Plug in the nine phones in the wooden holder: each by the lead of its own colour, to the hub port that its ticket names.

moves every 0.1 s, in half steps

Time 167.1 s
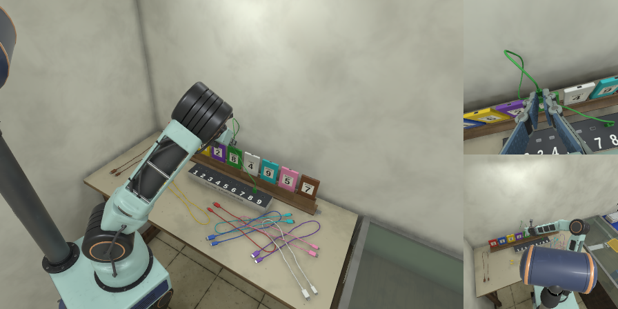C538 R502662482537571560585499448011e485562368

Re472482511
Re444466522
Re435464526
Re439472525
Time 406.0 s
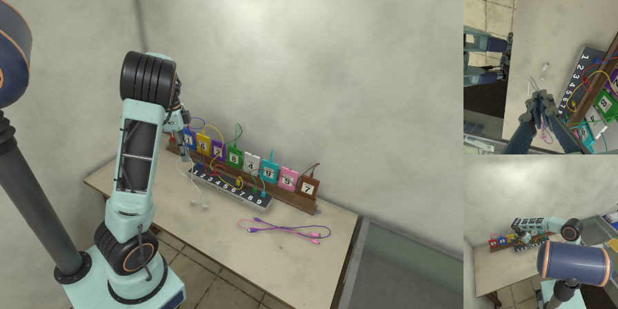C538 R458652443519597487505512599001e461548372

R428580520516504498500
R433582521513502499500
R437584521511500500500
R439588520511498500500
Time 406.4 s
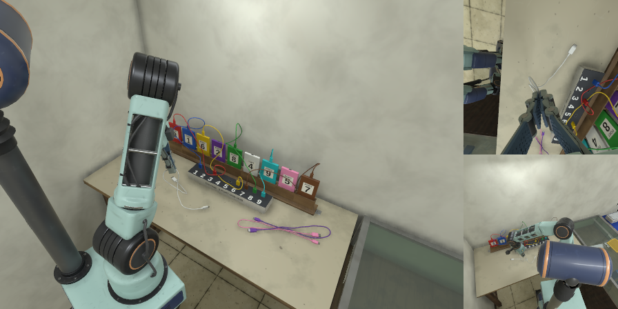C538 R443670447520598495506504600001e460552382

R439590520
R443590519504500500500e495544573
R449592518
R455594516503500501500
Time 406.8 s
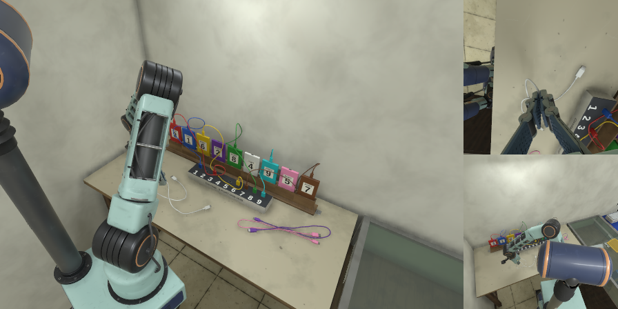C538 R431690450521598497506501600001e458562398

R467582513
R477572512
R486552508503500501500
R493534503
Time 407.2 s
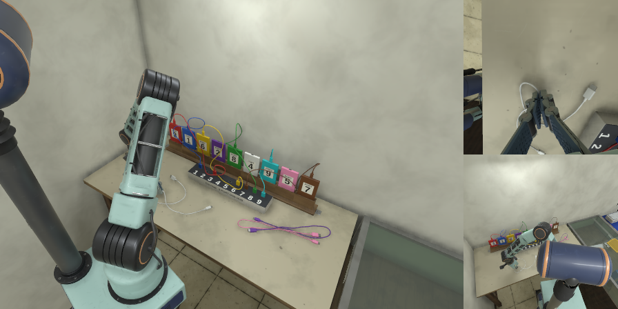C538 R427704452520598498506501600001e454571409

R498516501
hold
hold
hold
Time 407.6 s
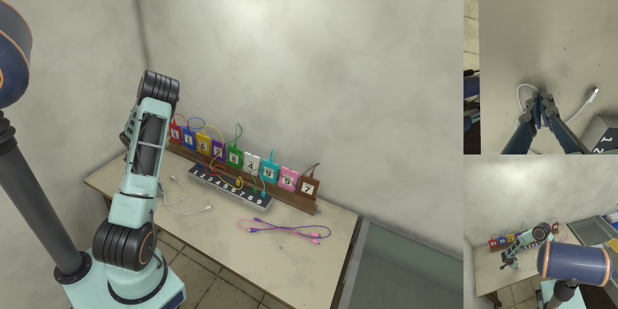C538 R427706452520598499506500600001e454572410

hold
hold
hold
hold
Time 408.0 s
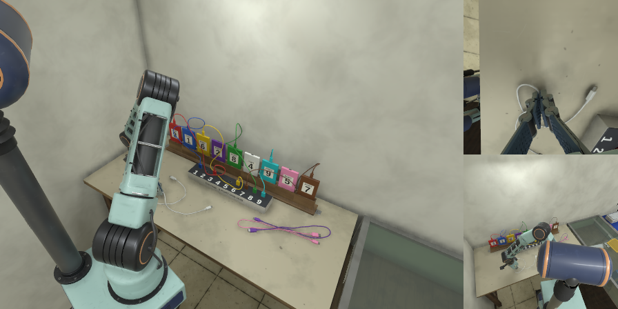C538 R427706452520598499506500600001e454572410

hold
hold
hold
hold
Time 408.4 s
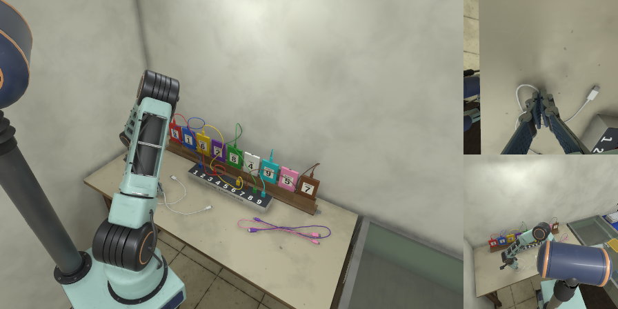C538 R427706452520598499506500600001e454572410

R498488501
R498472501
R496452500
R496438500
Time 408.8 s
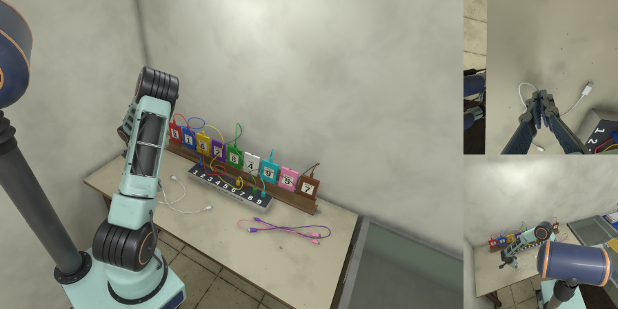C538 R426698452520598499506500600001e454569407

R496422500
R496416500
R496426500
R496438500
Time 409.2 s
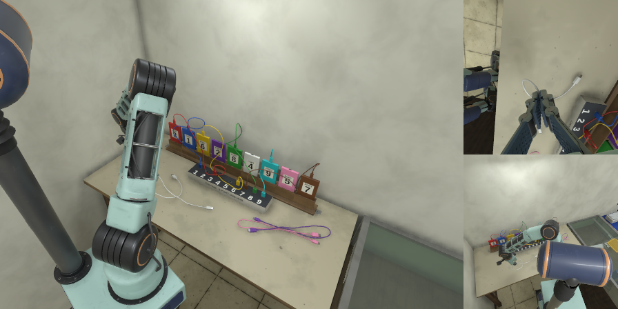C538 R425681452520598499506500600001e454561398

R498456501
R498470501
R498484501
hold
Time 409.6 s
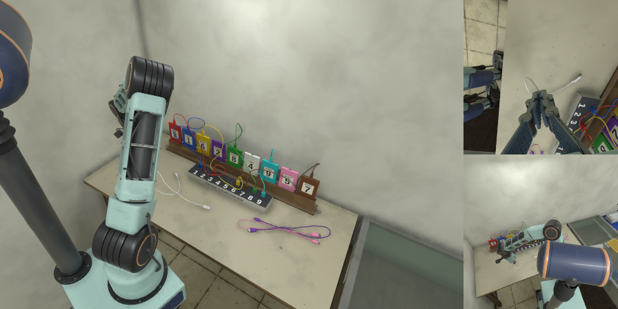C538 R424676453520598499506500600001e454558394

hold
hold
hold
hold
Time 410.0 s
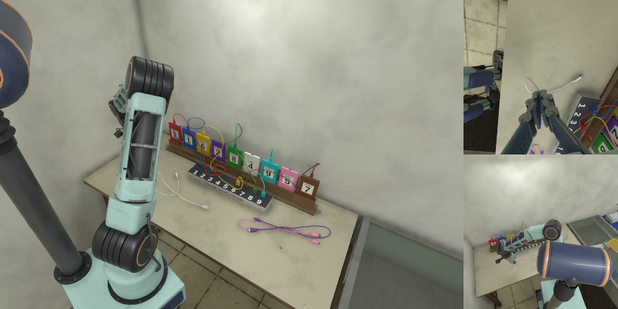C538 R424676453520598499506500600001e454558394

hold
B498497500
B495490500
B491481500
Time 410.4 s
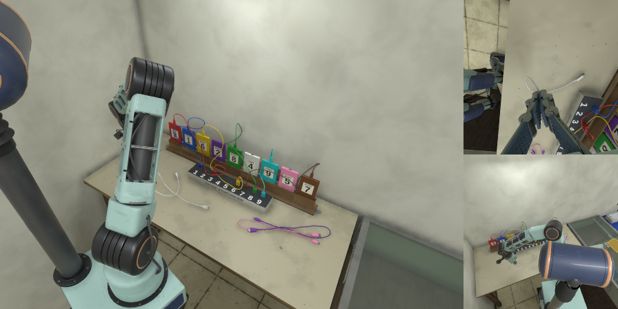C538 R425676450520598498506500600001e455558393

B488474500
B486471500
B485470500
B487474500
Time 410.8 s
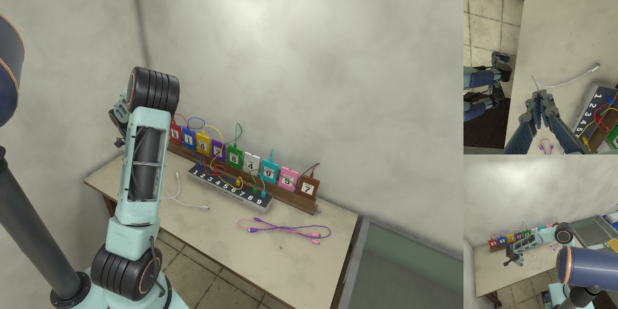C538 R430676436520598499506500600001e459558380

B491481500
B495489500
hold
hold
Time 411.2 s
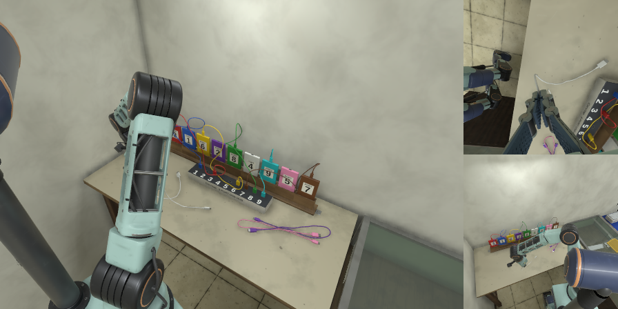C538 R432676432520598499506500600001e461558374

hold
hold
hold
hold
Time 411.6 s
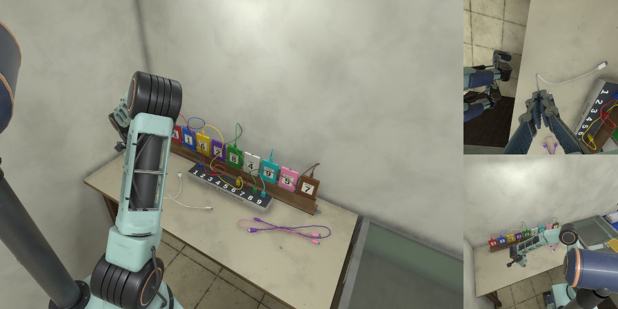C538 R432676432520598499506500600001e461558374

hold
hold
R518502501501500497514
R538504502501500493500
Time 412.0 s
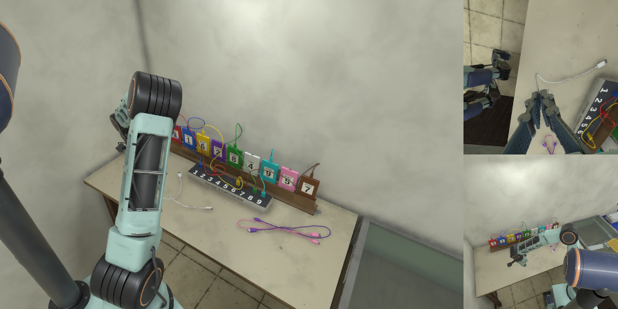C538 R434676433522598499506499600006e462558374

R550506501503500486500
R553506503504502477500
R550506501505502470500
R544506502506502467500
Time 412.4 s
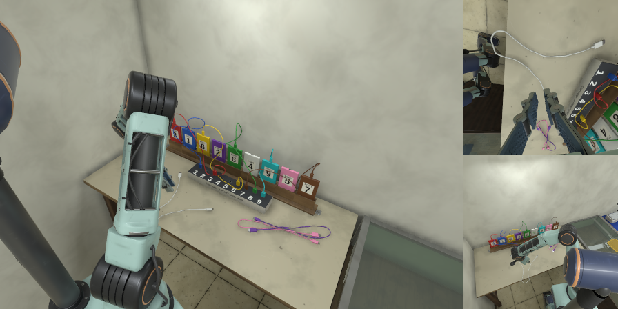C538 R445678433538592502506495600016e459558375

R541508501507502465500
R538510502508502467500
R536514503508502467500
R535516501506504467500
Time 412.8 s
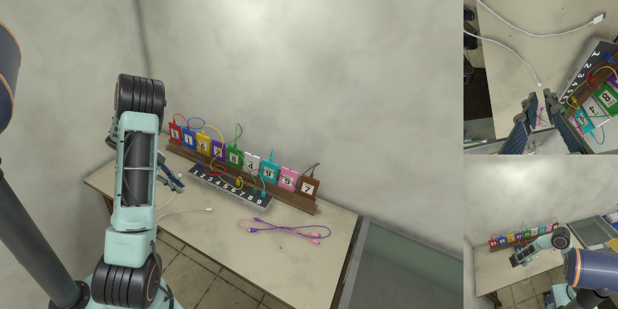C538 R454680433560580506506488599016e452561380

R533522502506504467500
R533528502506504467500
R530536501506506467500
R527544502506506467500
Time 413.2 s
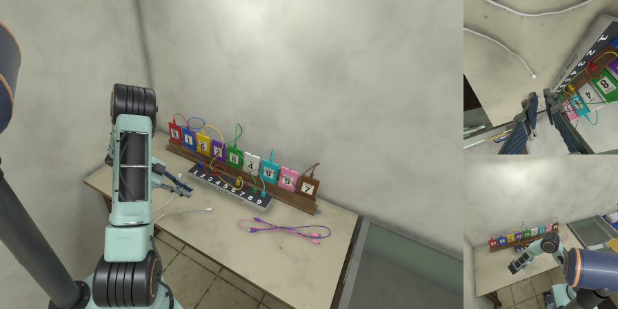C538 R461687434578562507506482598016e444571390

R521552504508504471500
R518558501506504476500
R513550499503502486500
R506540500
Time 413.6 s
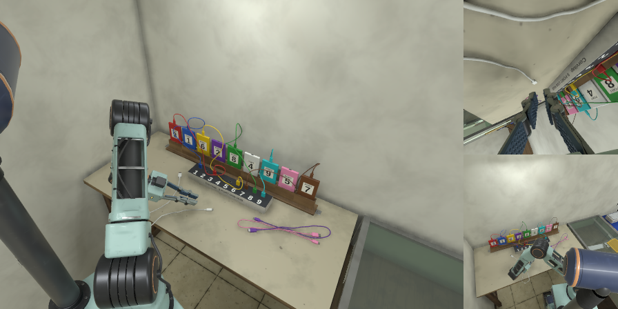C538 R464698434587550507505478597016e436586400

R504520499
R500508500
hold
hold
R504498499497498503500
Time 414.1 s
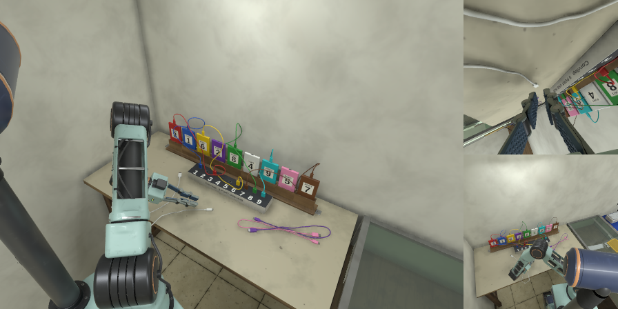C538 R465700434586550507505478597016e436588401

R507498497491496506500
R507496497484492509500
R506496500481490512500
R504496500481490512500
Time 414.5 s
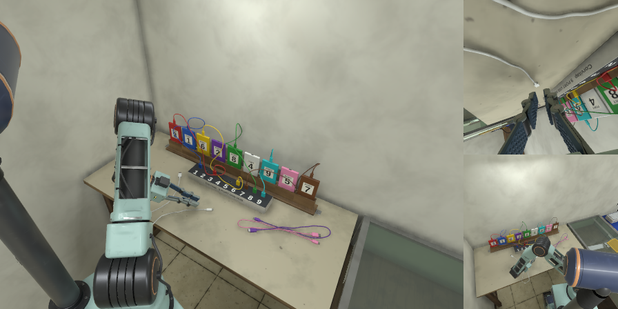C538 R466699434583556506501488599016e440584399

R506498498480490510500
R506498498484492509500
R510496498489496504500
R506498500494498502500
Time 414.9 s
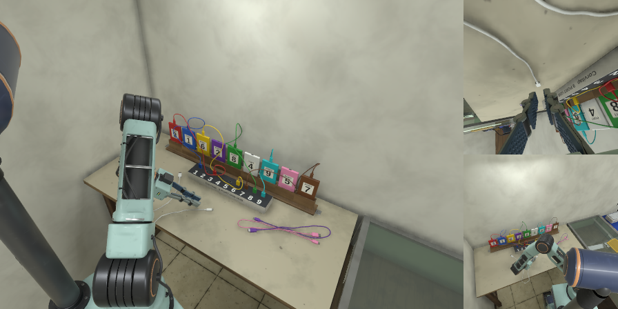C538 R467698433579561504496499600016e445581398

R502500499
hold
hold
hold
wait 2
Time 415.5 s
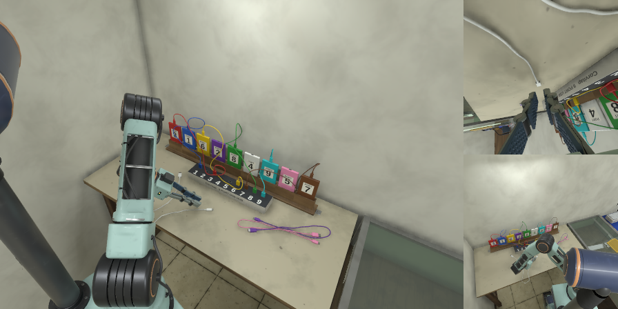C538 R468698433579562504495500600016e445580397

R503496492504502500510e509494496
R507494484510504503500
R506494487517508506500
R503496492525512509500
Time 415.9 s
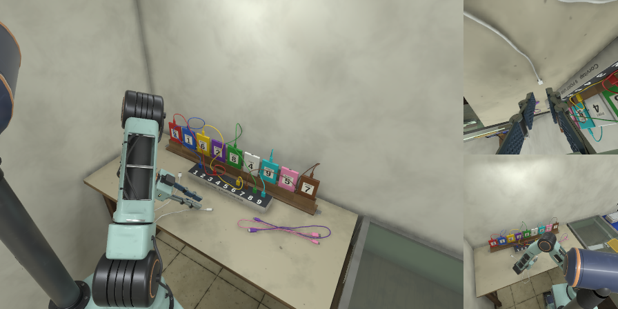C538 R468697431577564506500490599026e447578396

R502498495528514510500
R502498495529516512500
R501496497531516513500
R503498497531516513500
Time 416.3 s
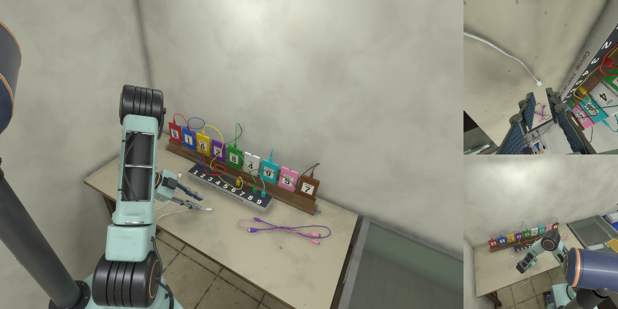C538 R469697430572569513514468594026e448572391

R503498497529518514500
R501498497529518514500
R503498497530518516500
R503498497528518517500
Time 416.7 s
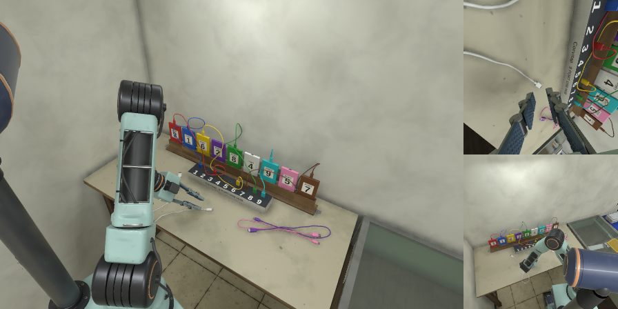C538 R470696429566573519531451581026e450567387

R503498497528520517500
R501498497526520517500
R501498497526520517500
R503498497526520517500
